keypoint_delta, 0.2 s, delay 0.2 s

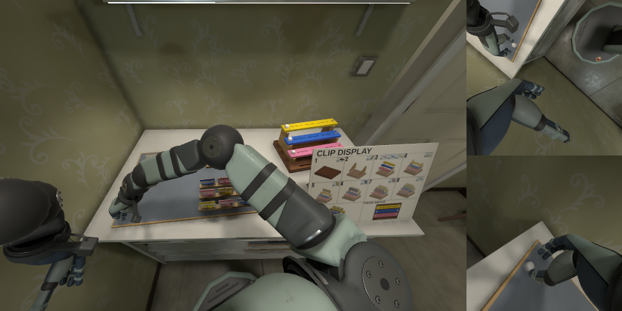R -367 553 220, 0 100 0, -99 0 -12, 31, tips 13 18 104, 20 61 105, 5 61 105, -8 34 55. L -315 380 2, -9 55 -83, 27 -79 -55, 81, tips 13 10 103, 18 -89 104, 3 -90 105, -11 -90 102. Base. Head -26 47. Camera 606, 0 73 68, 100 0 0

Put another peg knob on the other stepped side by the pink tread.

R502519500495499499504500501t500500500m500500500r500500500 L500500500500500499499500499 B500500500
